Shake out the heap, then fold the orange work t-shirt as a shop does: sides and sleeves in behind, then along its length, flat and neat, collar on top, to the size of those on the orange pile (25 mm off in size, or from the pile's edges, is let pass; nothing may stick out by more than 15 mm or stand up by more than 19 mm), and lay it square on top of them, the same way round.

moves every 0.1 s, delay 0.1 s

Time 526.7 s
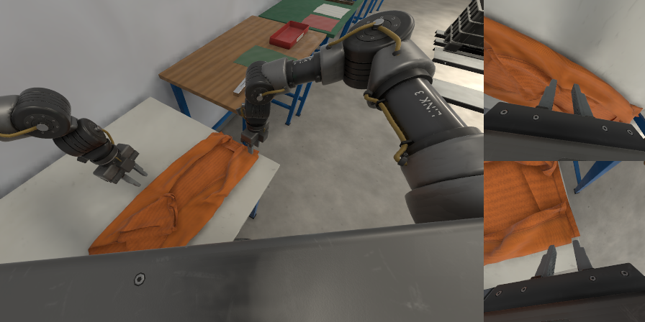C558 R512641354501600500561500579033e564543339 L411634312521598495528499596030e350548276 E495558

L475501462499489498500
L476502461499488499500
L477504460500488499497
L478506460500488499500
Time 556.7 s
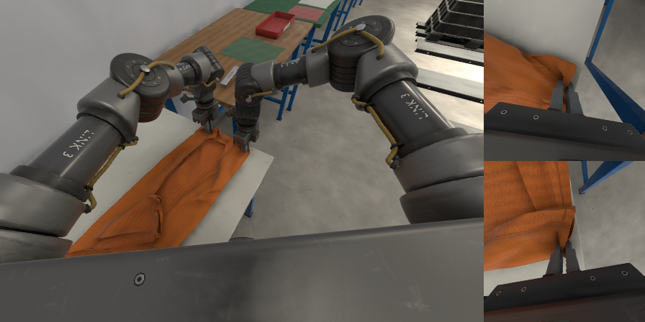C558 R504642353498600497550504587007e557544340 L464642378495600492550509586007e448554328 E495558

R500496500501500499500 L500497501503500498500
R500492500 L500493501503500498500
R500488499501500499495 L500490500504500498495
R501486500 L500487500504500498500
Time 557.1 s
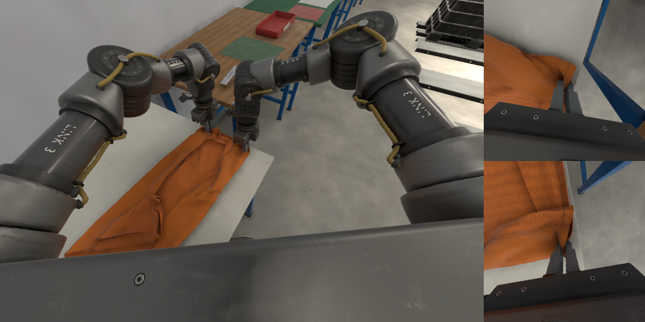C558 R504639353499600498550502587007e557542339 L465639378498600497550504586006e440550328 E495558

R500486500501500499500 L500486500504500498500
R500487500 L500487500504501497500
R500488500501500499500 L500489500504500497500
R500489500 L500490500503500498500
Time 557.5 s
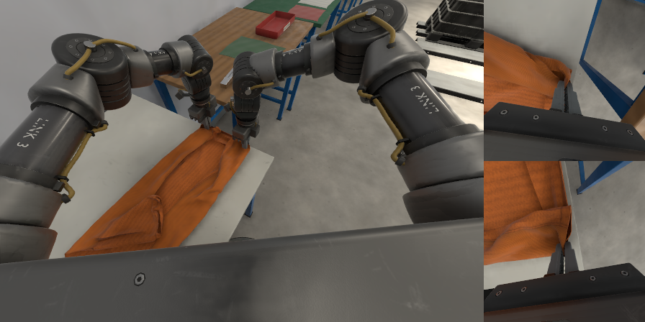C558 R504634353500600499550501587005e557538339 L465634378501600503550497586003e431546328 E495558

R500492500 L500492500502500499500
R501495500 L501494500502500499500
R501497500501501500500 L500497500
R500499500
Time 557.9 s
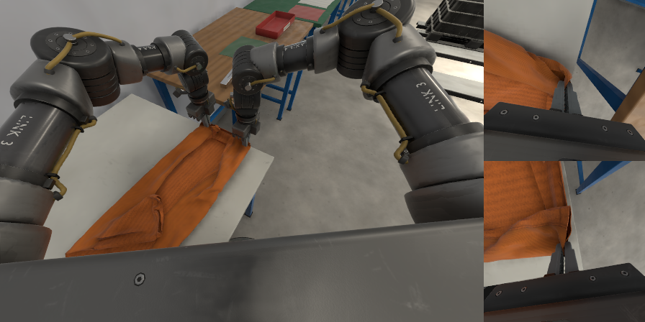C558 R504631353500600500550500587005e557536338 L465631378503600505550494586003e427544328 E495558

hold
hold
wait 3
R499497499 L499497499
R499493498499500500500 L499493498501501499500
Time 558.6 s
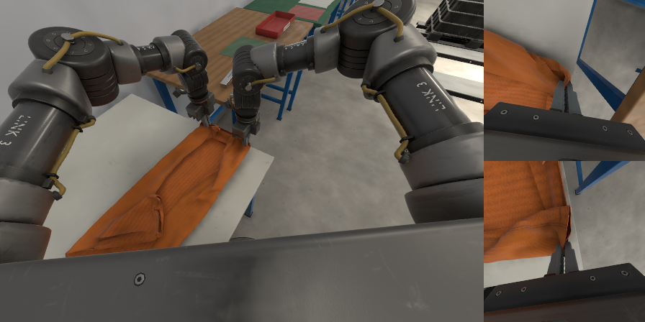C558 R504631353500600500550500586005e557536338 L465631378503600505550494586003e427544328 E495558

R498488496 L498488497502501499500
R497485495499501501500 L497485495502501499500
R496481493498501501500 L496481493502501498500e482484496
R496479493498501501500 L496479493503501498500e482479495
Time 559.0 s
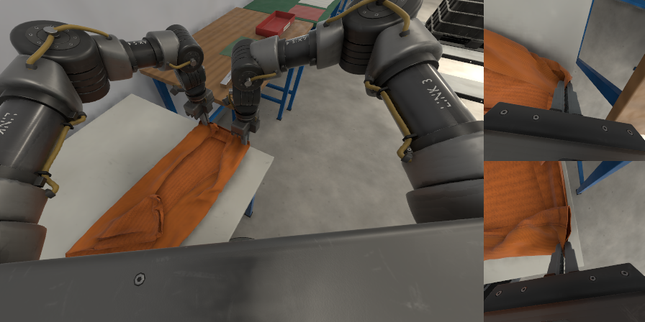C558 R503626352499600499551501586005e558532338 L464626376504600508551491585003e421539327 E495558

R495479492498501501500 L495479492503501498500e481479494
R495480491498502501500 L495480491503501498500
R495480491497502501500 L494480491502501498500
R494480491498500501500 L494480491502501498500
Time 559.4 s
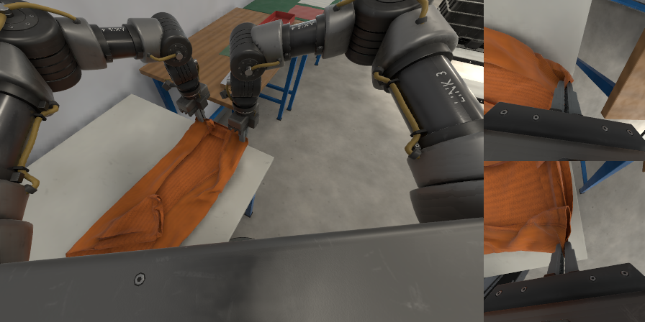C558 R501618348498600496553505585005e559527337 L462618373507599512552486584003e413532324 E495558

R494480490498500501500 L494480490503500498500
R494480489498500501500e500482495 L493480489503500498500
R493481488498500501500e498478493 L493481488503500498500
R493481488498500501500e498480493 L493481489502500498500
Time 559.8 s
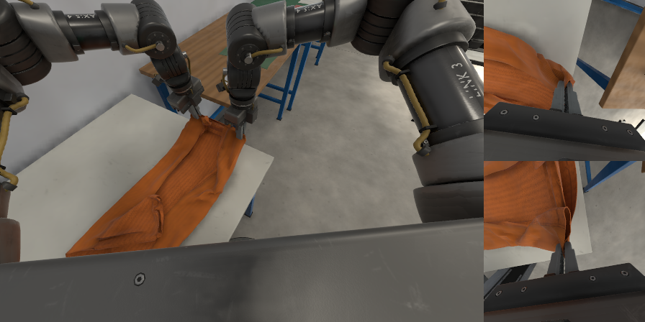C558 R499610344496600493552508585005e558520335 L459610369510598516552481583003e405527321 E495558

R493482488498500501500 L493482488502500498500
R492482488498500501500 L493481489503500498500
R492482488498500501500 L492482488503500498500
R492482487498500501500 L491483487502500498500
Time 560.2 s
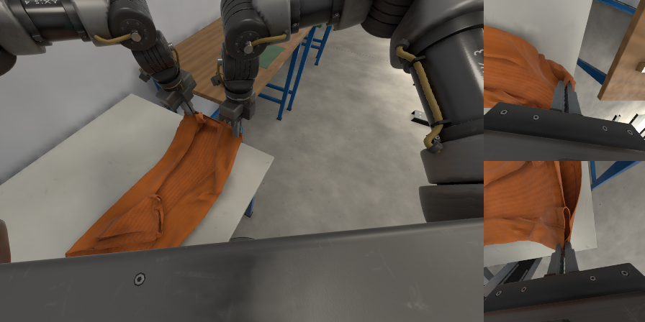C558 R495602339495599491552511585005e557515333 L456602364512597520552477582003e397523316 E495558

R492484487498500501500 L492485487502500499500
R493487489498500501500 L493487489502500499500
R495490492 L495490492
R497493494499501501500 L496493494501500499500
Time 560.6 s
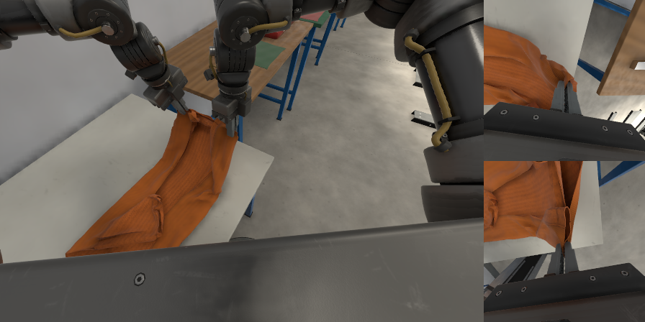C558 R492596335493599488552513584005e557512332 L453596360514596523551473582003e391521313 E495558

R498497497
R499499499 L500499499
hold
hold
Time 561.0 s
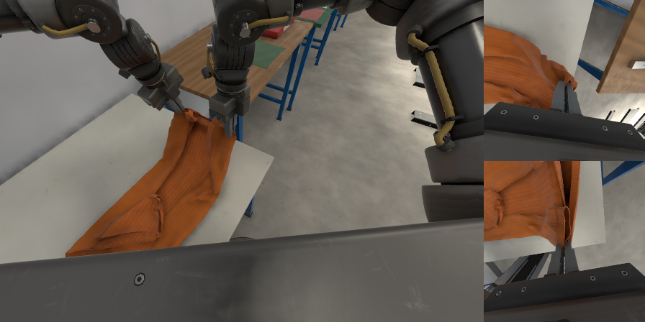C558 R492595333493599488552514584005e557512332 L452595358515596523551472581003e390520312 E495558

hold
hold
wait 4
Re499497501 Le500496500
R500500500e499496502 Le500495501
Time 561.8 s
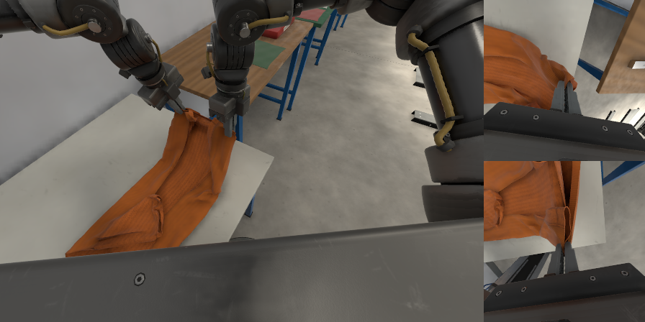C558 R492595333493599488552514584005e557512332 L452595358515596523551473581003e390520312 E495558

R500501500e499496503 L500500500e499495502
Re499497504 Le499496502
Re499496504 Le499495502
Re499495504 Le499494503
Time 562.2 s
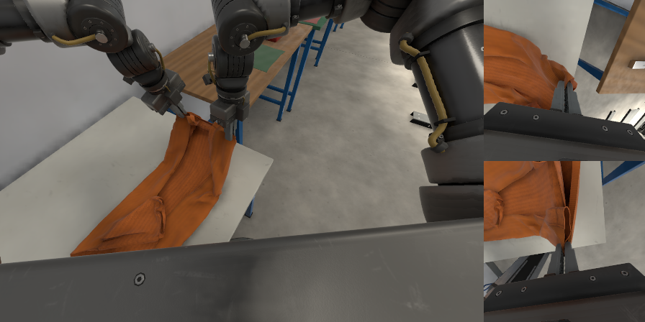C558 R492600333493599488552514584005e556515333 L452600358515596523551473581003e390523313 E495558

Re498494505 Le499494503
Re498494505 Le499493503
Re498494505 Le499493503
Re498494505 Le500493503
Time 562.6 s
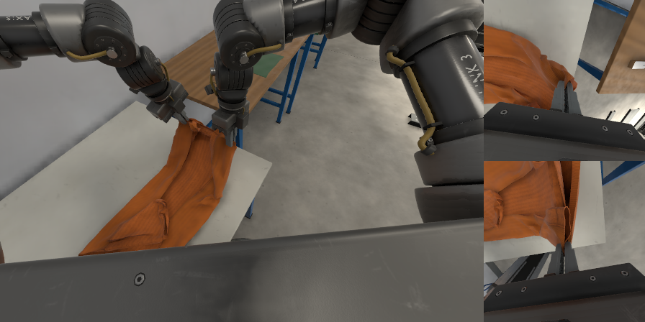C558 R492609333493599488552514584005e555521335 L452609358515596523551473581003e390528314 E495558

Re498493504 L500500500e500492503
Re498494504 Le500493503
Re498493504 Le500493503
Re497493504 Le500492503
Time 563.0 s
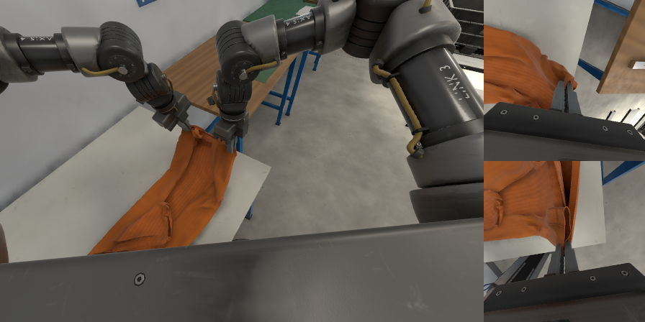C558 R492618333493599488552514584005e554527336 L452618358515596523551473582003e390534316 E495558

Re497493503 Le500492503
Re498493503 Le500492502
Re498493502 Le500493502
Re498494502 L500499500e501494502
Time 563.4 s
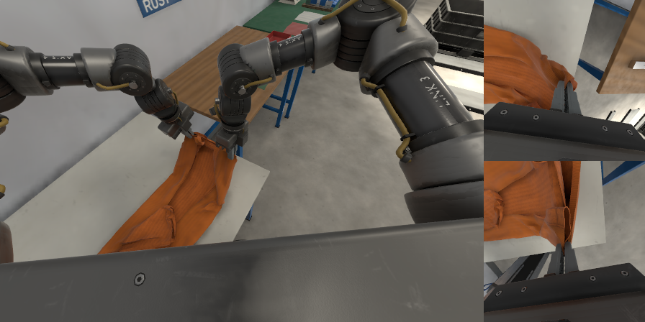C558 R492627333493599488552514584005e553533338 L452627358515596523551473581003e390540317 E495558

Re498495502 Le501495501
R500499500e499496501 Le500495501
Re499497501 L500499499e500496501
Le501497501
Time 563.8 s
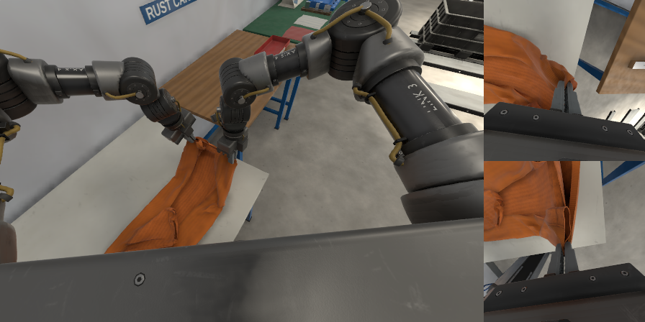C558 R492633333493599488552514584005e552538338 L452633358515596523551473582003e391545317 E495558

hold
R500499499
hold
hold
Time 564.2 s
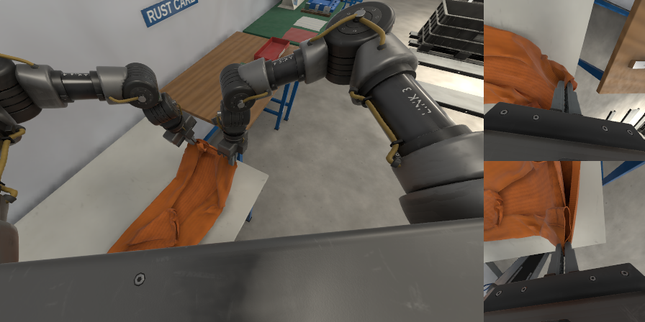C558 R492635333493599488552514584005e552539338 L452635358515596523551473581003e390546317 E495558

hold
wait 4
R499497498 L499497498501500500500
R498494495499500500500 L498494496502500499500
R496490492498499500500 L496490492503500498500
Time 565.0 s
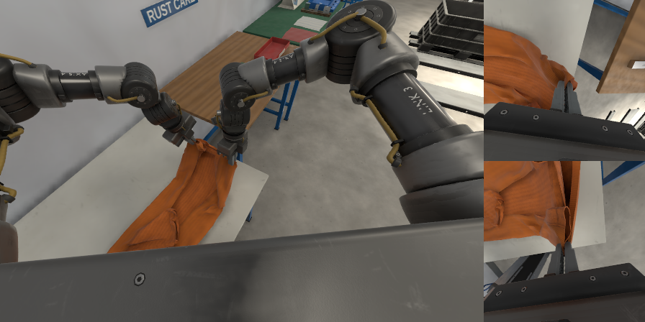C558 R491634332493599488552514584005e552538338 L451634357515596524551471581003e389546316 E495558

R494487489498499500500 L493487489503500498500
R492484487497500500500 L492484487504500498500
R490483485497500500500 L491482486504500497500
R490483484497500500500 L490483484504500497500
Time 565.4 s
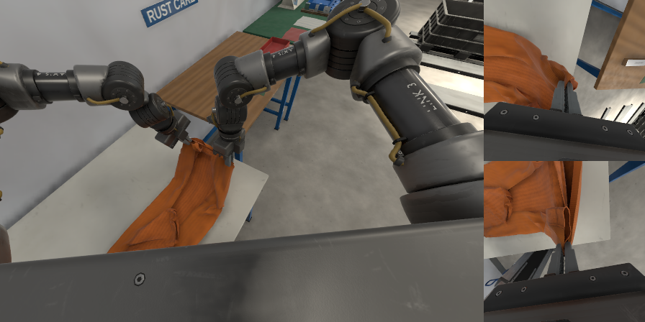C558 R488628328493598484552517584005e550535338 L448628353518594529550466579003e382543312 E495558

R490484483496500501500 L490484484505500497500
R490485483496500501500 L490485483505500497500
R490485483496500500500 L490485484505500497500
R490486483495499500500 L489486483504500497500e480492481
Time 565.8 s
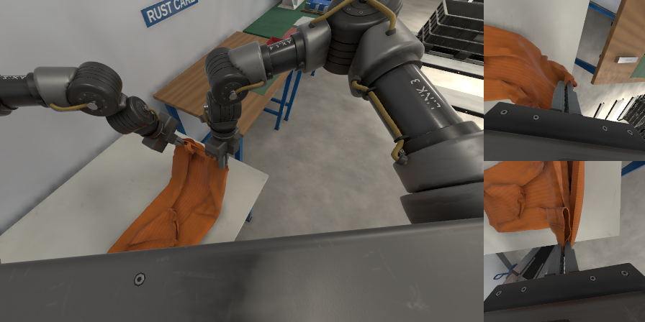C558 R484621321492598480552522583005e548533337 L444621346522591536548458577003e373541304 E495558

R489486483494499500500 L489487483504500497500
R489488484494500500500 L490488484504500497500
R490490485495500500500 L491490486504500498500
R493493489 L493493489503500498500
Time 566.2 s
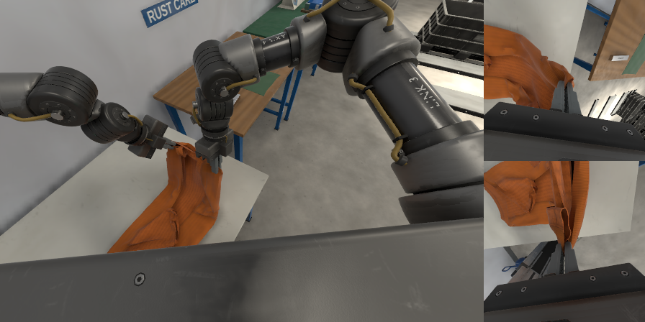C558 R480617314492596472551528581005e544532336 L440617339525588541547452574003e365539297 E495558

R496495493498499501500 L495495492502500499500
R498497496
hold
hold
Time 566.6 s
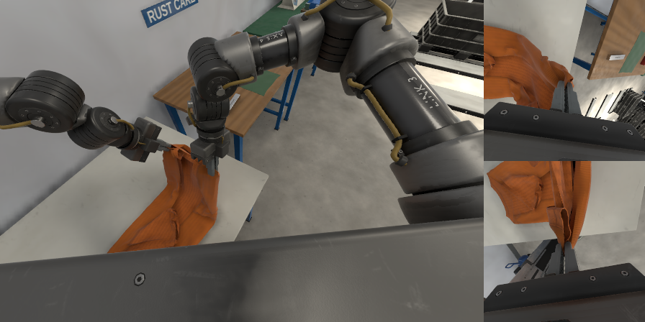C558 R478615312492595471550529581005e544531336 L438615337526587542546450573003e363539294 E495558

hold
hold
hold
hold
hold
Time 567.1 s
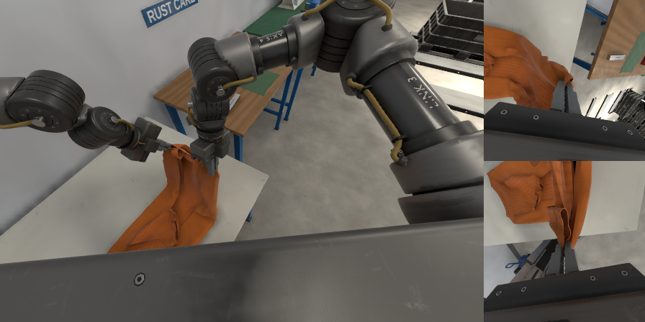C558 R478615312492595471550529581005e544531336 L439615337526587542546450574003e363539294 E495558

R500500502 L500499501 B499500500
R500500504 L500499503 B497500500
R500500505 L500499506 B494500500
R500499506 L500500507 B492500500
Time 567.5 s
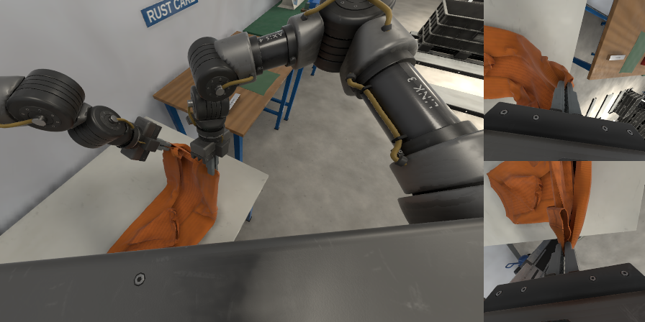C558 R478616313492595471550529581005e544531335 L438615338526587542546451574003e363539294 E495558

R500499508 L499499508 B491500500
R499499510 L499499510 B490500500
R499500512 L499500512 B488500500
R499500514 L499500514 B486500500
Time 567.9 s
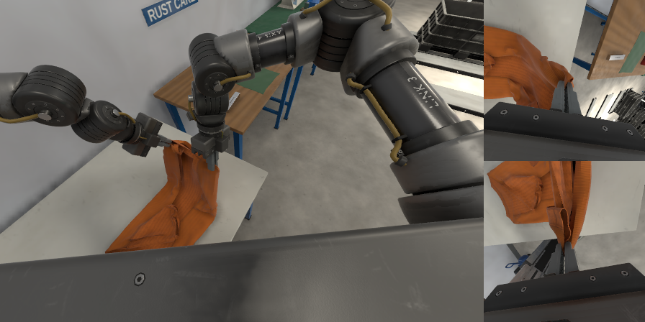C558 R478615318492595471550529581005e543531335 L438615343526587542546450574003e363540295 E495558

R499500514 L499500515 B485500500
R499499514 L499499515501500500500 B484500500
R499500515 L499499515 B484500500
R499500517 L499499516 B483500500
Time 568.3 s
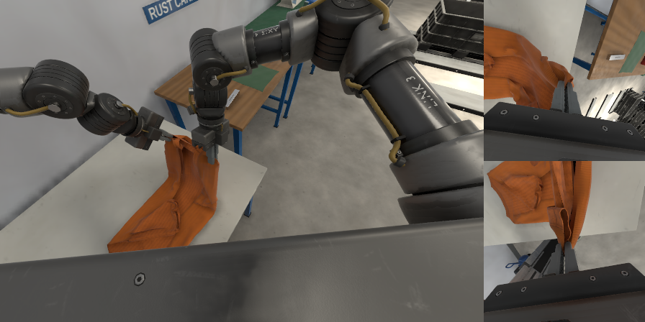C558 R477615324492595471550529581005e542530335 L437615349526587542546450573003e364541296 E495558

R499500518 L499500518 B483500500
R499500518 L498500518 B483500500
R499500516 L499499516 B483500500
R498500516 L499499516 B483500500
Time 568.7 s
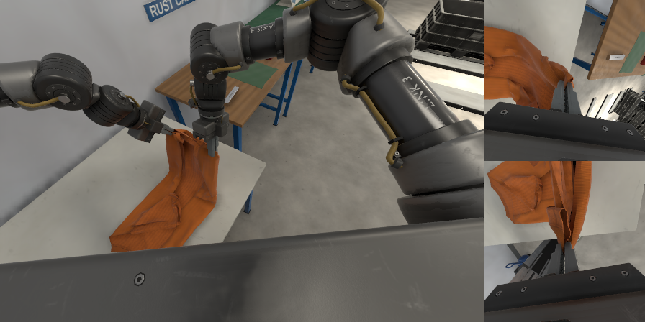C558 R477616331492595471550529581005e540530334 L437615356526587542546450573003e366541298 E495558

R498499515 L499499515e504498504 B484500500
R499499514 L498500514e503497503 B486500500
R499500513 L499500514 B487500500
R499500513 L500500513 B488500500
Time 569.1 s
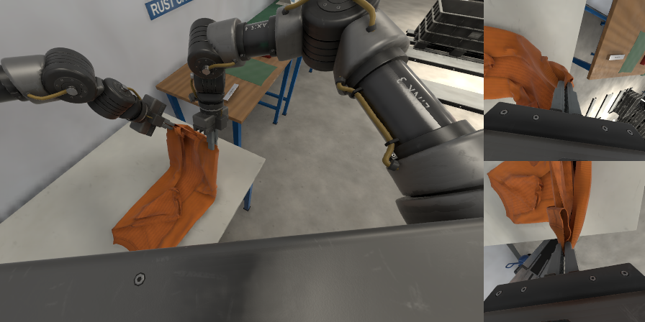C558 R476615337492595471550529581005e537530334 L436615362526587543546450573003e368541300 E495558

R500500511 L500500511 B489500499
R500499509500501500500 L499499509 B491500499
R500500507 L499499507 B493500500
R500500505 L499500505 B495500500
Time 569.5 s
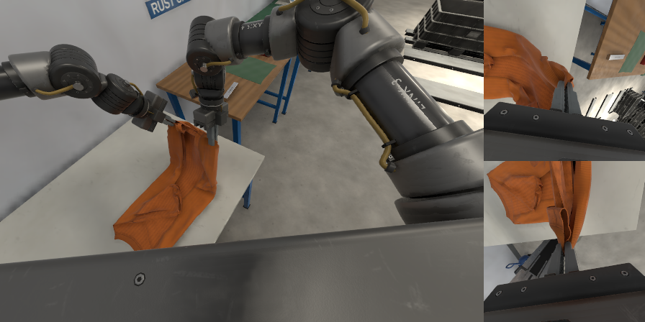C558 R476615341492595471551529581005e535530333 L436615366526587543546450573003e369541302 E495558

R499500503 L500501503 B496500500
hold
R501500499 L501500500 B500500501
B500500502
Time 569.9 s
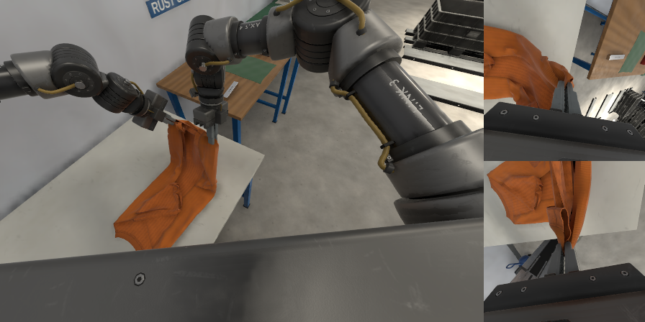C558 R476615342492595471551529581005e535530333 L436616367526587543546450573003e370541302 E495558

R502500500 L502500500 B500500504
R502500500 L503499501500501500500 B500500506
R503500500 L503499501 B500500507
R504500501500501500500 L504499502 B500500509
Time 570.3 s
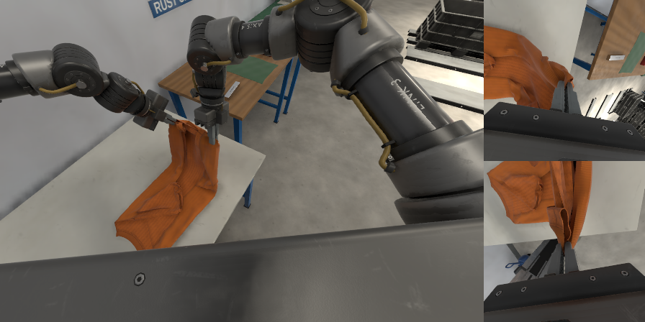C558 R477616342492595471551529581005e536530333 L437615367527587542547450573003e370541302 E495558

R505500501500502500500 L507500503500501499500 B500500510
R507499501499502500500 L509500503500502500500 B500500512
R509500501499502500500 L510500504500502500500 B500500513
R510500501500502500500 L511499505501502500500 B500500514
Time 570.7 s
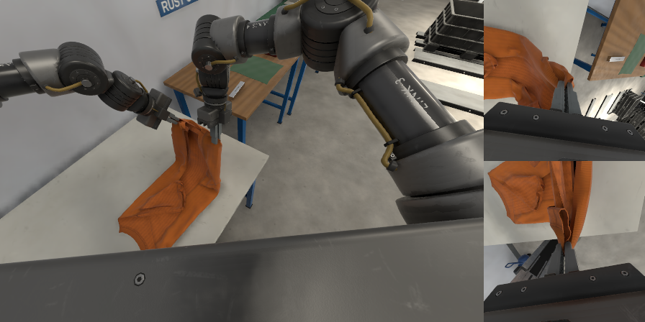C558 R479616343491595471553530580005e539530334 L440616368528587541548450572003e373541305 E495558

R510500501500503500500 L513499505501502500500 B500500515
R512499502500503500500 L514500505500503500500 B500500517
R513499502500503500500 L516500506500503500500 B500500519
R514499502500503500500 L516500506500503500500 B500500519
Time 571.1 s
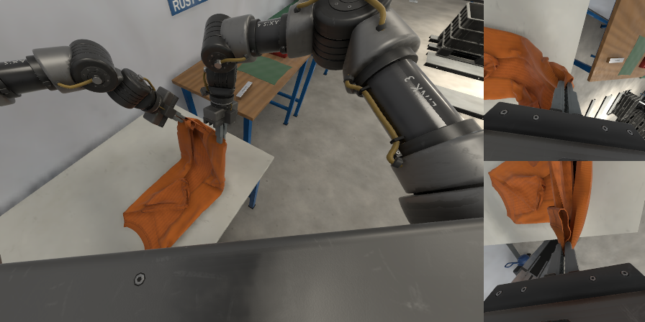C558 R484616343490595471556529578005e545530335 L446616371529587540551450570003e377541308 E495558

R514500501499503500500 L519499506501503500500 B500500520
R516500501499504500500 L520499506501504500500 B500500521
R517500502500504500500 L521499507500504500500e515497510 B500500523
R518500501500504500500 L522500507500504499500e517498511 B500500523
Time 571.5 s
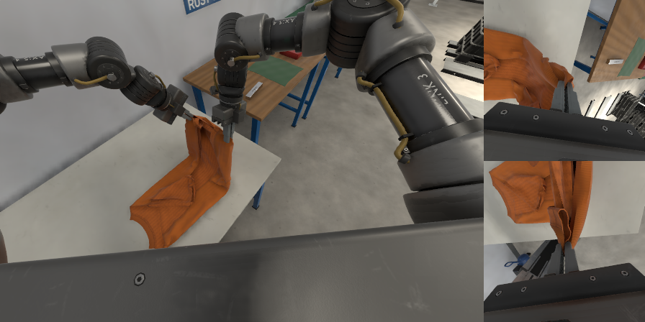C558 R490615344489595472560529574005e552530337 L454615373531587539555450567003e383541312 E495558

R519500501500504500500 L523500507500504500500 B500500524
R520499501499504500500 L525500506500505500500 B500500524
R520500501499505500500 L525499506501505500500 B500500525
R521500500500505500500 L526499506501505500500 B500500525
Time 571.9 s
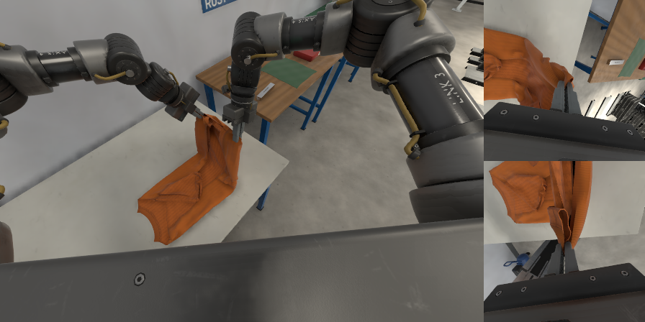C558 R498616345487595472565529570005e561530338 L464616376534587537559450563003e391541317 E495558

R521500500500505500500 L526499506500504500500 B500500525
R521499499500505500500e525498499 L527500506500504499500 B500500525
R522500499500505500500e525497498 L528500505500505499500 B500500526
R522500499500505500500 L528500504500505500500 B500500527
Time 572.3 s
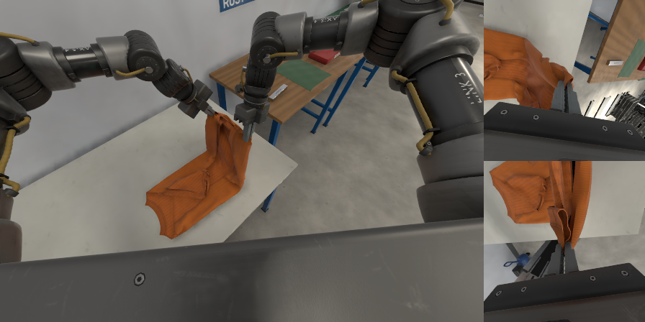C558 R507616344485595474570529566005e571530337 L475616379537586534563450559003e399542321 E495558

R521499498499505500500 L527499504500505500500 B500500527
R521499498499505500500 L528499504501505500500 B500500526
R522500497500505500500 L529500503501505500500 B500500525
R523500497500505500500 L529500502500505500500e526497507 B500500525
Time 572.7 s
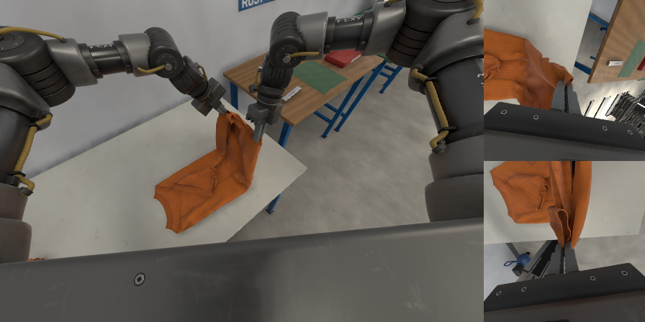C558 R516615344483595475574529560005e582530336 L486615380539587532567450555003e410542325 E495558

R523500496500505501500 L529499501500505500500 B500500525
R522499497500505500500 L527499501501505500500 B500500524
R521500496500505500500 L527500501501505500500 B500500524
R520500496499505500500 L527500501500505499500 B500500524
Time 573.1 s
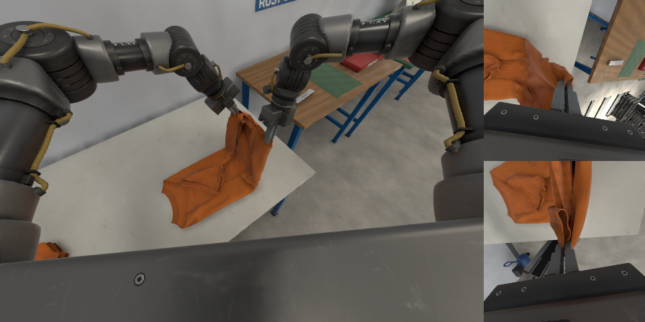C558 R525615342481595476578529555005e592531334 L498616381541587529571450549003e419541327 E495558

R519500495499504500500 L526499500500505499500 B500500523
R519500495500504500500 L525500499500504500500 B500500521
R519499495500505500500 L525499499500504500500 B500500520
R519499495500505500500 L525500498500504500500 B500500519
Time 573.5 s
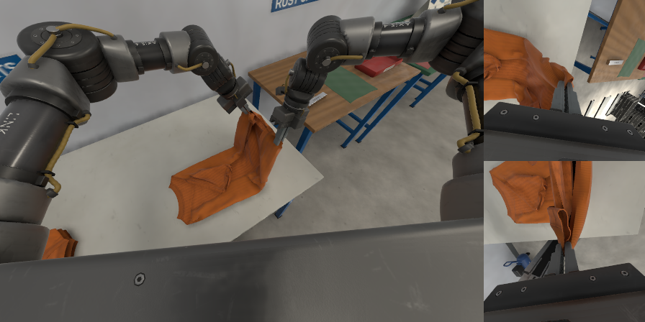C558 R533615340480595477582529550005e601531331 L508616381543587526574450545003e429542328 E495558

R517500495500504500500 L523499499501504500500 B500500518
R515500495500504500500 L521500498501504500500 B500500517
R514500495499503500500 L519499498500504500500 B500500516
R513499495499503500500 L519500498500503500500 B500500515
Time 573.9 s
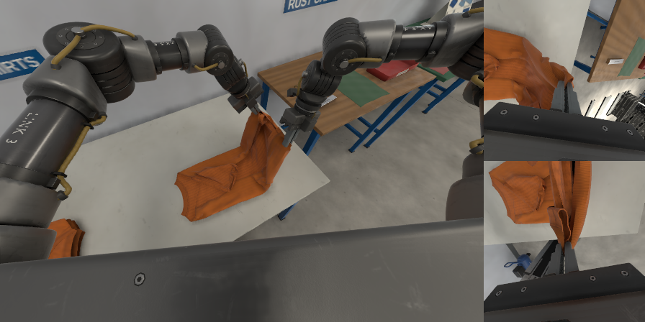C558 R539615339478595478584529545005e608532327 L517615380544587523577450540003e437542328 E495558

R513500495500503500500 L518499498500503500500 B500500513
R512500495500503500500 L517500498500503499500 B500500512
R511500495500503501500 L515499498500503499500 B500500510
R510500496 L513500498 B500500509
